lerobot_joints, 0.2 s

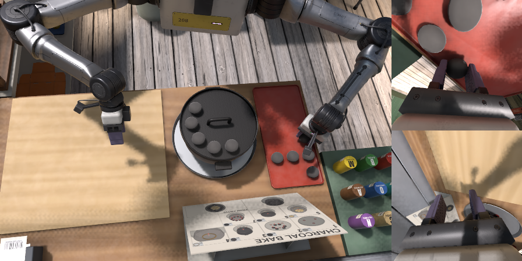R joints 101 54 -97 118 -110 71 -32, 546 -229 199, 52 9 -85, -83 -14 -53, 50. L joints 94 76 -109 111 85 -76 1, 431 434 44, 0 0 -100, -57 -82 0, 40. Torso joints 424. Base. Camera 859 -19 1075, -37 3 -93, -7 100 6
{"right_j1.pos": 101.2, "right_j2.pos": 54.3, "right_j3.pos": -96.7, "right_j4.pos": 117.7, "right_j5.pos": -109.9, "right_j6.pos": 70.6, "right_j7.pos": -31.8, "right_grip.pos": 53, "left_j1.pos": 93.8, "left_j2.pos": 76.4, "left_j3.pos": -108.8, "left_j4.pos": 111.4, "left_j5.pos": 85.3, "left_j6.pos": -75.6, "left_j7.pos": 0.5, "left_grip.pos": 43, "t1.pos": 424.3, "forward.pos": 0.0, "left.pos": 0.0, "turn_left.pos": 0.0}

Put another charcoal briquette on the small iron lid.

{"right_j1.pos": 101.3, "right_j2.pos": 54.3, "right_j3.pos": -96.7, "right_j4.pos": 117.7, "right_j5.pos": -109.9, "right_j6.pos": 70.6, "right_j7.pos": -31.8, "right_grip.pos": 53, "left_j1.pos": 96.8, "left_j2.pos": 74.3, "left_j3.pos": -105.5, "left_j4.pos": 113.7, "left_j5.pos": 88.2, "left_j6.pos": -81.0, "left_j7.pos": 4.4, "left_grip.pos": 32, "t1.pos": 424.4, "forward.pos": -0.1, "left.pos": 0.0, "turn_left.pos": 0.0}
